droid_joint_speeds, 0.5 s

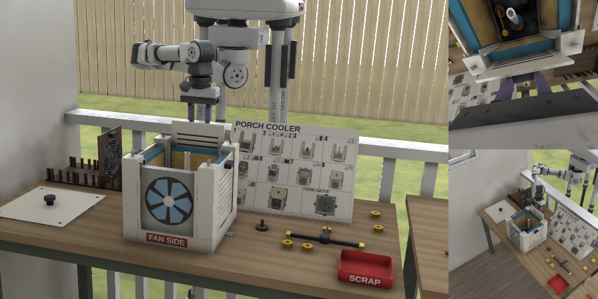R joints 51 101 -79 106 -76 97 57, 710 27 280, 0 0 -100, 0 -100 0, 39. Torso joints 656. Base. Camera 2147 493 658, -93 -25 -29, -27 96 3

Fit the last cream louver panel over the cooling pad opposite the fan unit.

[0.01, -0.15, -0.19, 0.08, -0.19, -0.14, 0.04, 0.73, 0.000, 0.000, 0.000, 0.000]
